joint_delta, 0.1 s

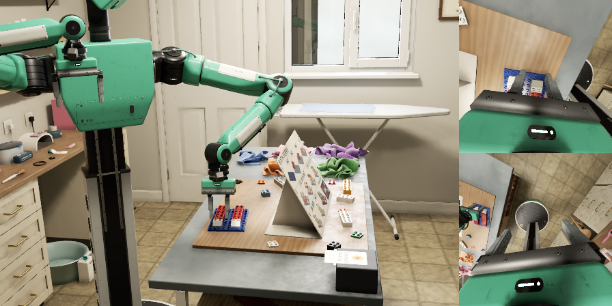R joints 111 41 -83 126 -65 97 -93, 404 -130 1348, 0 0 -100, 0 -100 0, 110. L joints 62 63 -104 121 -131 58 42, 418 282 920, 14 -8 -99, -49 -87 0, 42. Torso joints 832. Base. Camera 1979 -308 1604, -89 36 -27, 39 92 -3

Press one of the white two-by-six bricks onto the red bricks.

R500500500501500500501500 L551470527447596533437500 B500500500
